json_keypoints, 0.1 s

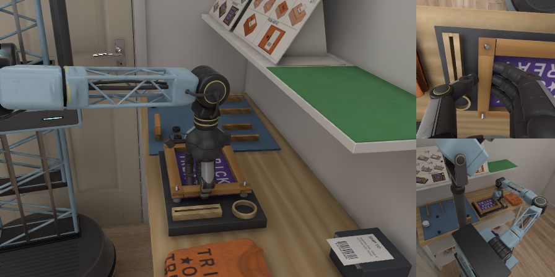R 564 513 72, -1 0 -100, -99 16 1, 25, tips 0 -26 175, 30 22 178, 0 22 178, -30 22 178. Base. Camera 1329 225 621, -83 32 -45, 34 94 4
{"arm": {"points": [565.4, 513.7, 191.6, 585.8, 509.9, 71.3, 541.7, 517.1, 71.9], "thumb": [0.0, -26.1, 175.1], "index": [30.3, 21.9, 177.8], "middle": [0.0, 21.8, 177.8], "ring": [-30.3, 21.7, 177.6]}, "base": [0.0, 0.0, 0.000]}

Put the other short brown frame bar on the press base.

{"arm": {"points": [565.3, 513.8, 191.5, 578.9, 511.2, 71.3, 548.7, 516.2, 71.7], "thumb": [0.0, -24.1, 175.1], "index": [30.3, 20.9, 177.8], "middle": [0.0, 20.8, 177.8], "ring": [-30.3, 20.7, 177.6]}, "base": [-0.1, 0.0, 0.000]}
